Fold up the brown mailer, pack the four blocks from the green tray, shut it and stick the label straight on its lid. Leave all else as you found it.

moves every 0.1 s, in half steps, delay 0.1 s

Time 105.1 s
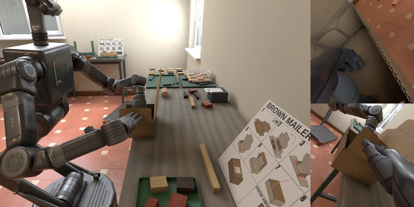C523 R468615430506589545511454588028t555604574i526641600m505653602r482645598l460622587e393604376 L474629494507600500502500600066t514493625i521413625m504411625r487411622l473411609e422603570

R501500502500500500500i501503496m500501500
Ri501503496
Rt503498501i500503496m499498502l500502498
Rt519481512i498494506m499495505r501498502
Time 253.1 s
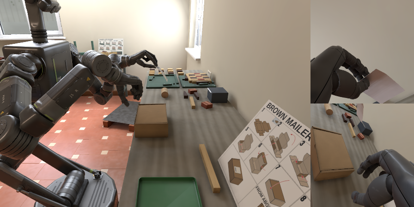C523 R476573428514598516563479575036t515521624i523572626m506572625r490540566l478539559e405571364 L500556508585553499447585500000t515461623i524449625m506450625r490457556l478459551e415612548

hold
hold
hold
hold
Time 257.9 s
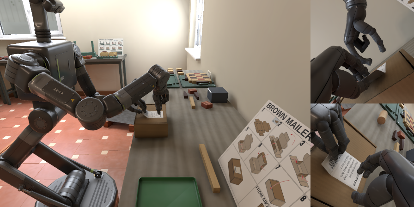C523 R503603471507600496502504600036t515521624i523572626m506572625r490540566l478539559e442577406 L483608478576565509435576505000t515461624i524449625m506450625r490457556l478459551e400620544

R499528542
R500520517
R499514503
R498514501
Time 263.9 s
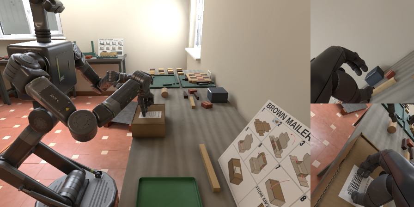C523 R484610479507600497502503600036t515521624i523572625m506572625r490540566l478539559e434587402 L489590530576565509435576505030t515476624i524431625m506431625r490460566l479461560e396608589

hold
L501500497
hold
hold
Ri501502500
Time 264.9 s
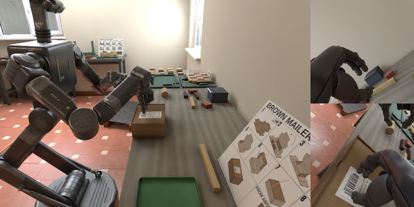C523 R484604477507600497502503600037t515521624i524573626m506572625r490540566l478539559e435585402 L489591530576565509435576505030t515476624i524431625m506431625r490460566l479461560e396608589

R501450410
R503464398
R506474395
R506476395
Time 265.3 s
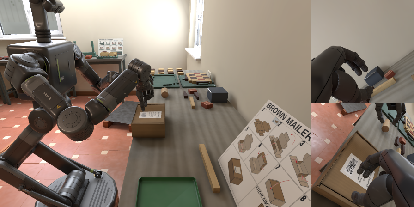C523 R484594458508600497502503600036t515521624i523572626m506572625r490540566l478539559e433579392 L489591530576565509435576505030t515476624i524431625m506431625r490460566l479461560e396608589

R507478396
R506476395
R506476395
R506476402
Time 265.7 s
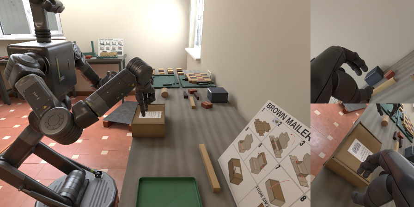C523 R486590439507600497502503600036t515521624i523572626m506572625r490540566l478539559e427575382 L489591530576565509435576505030t515476624i524431625m506431625r490460566l479461560e396608589

R503484437
R500494478
hold
hold
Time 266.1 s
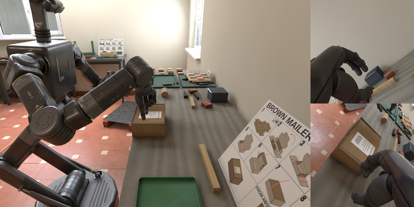C523 R487587425507600497502503600036t515521624i523572626m506572625r490540566l478539559e424572377 L489591530576565509435576505030t515476624i524431625m506431625r490460566l479461560e396608589

hold
hold
hold
hold
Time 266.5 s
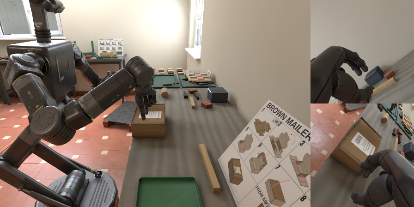C523 R487587426507600496502503600036t515521624i523572626m506572625r490540566l478539559e424572377 L489591530576565509435576505030t515476624i524431625m506431625r490460566l479461560e396608589

hold
hold
hold
hold
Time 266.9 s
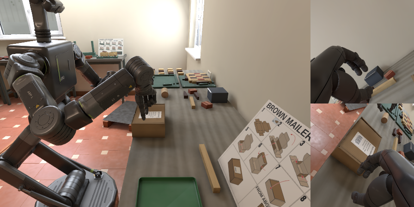C523 R487587426507600496502503600036t515521624i523572626m506572625r490540566l478539559e424572377 L489591530576565509435576505030t515476624i524431625m506431625r490460566l479461560e396608589

done
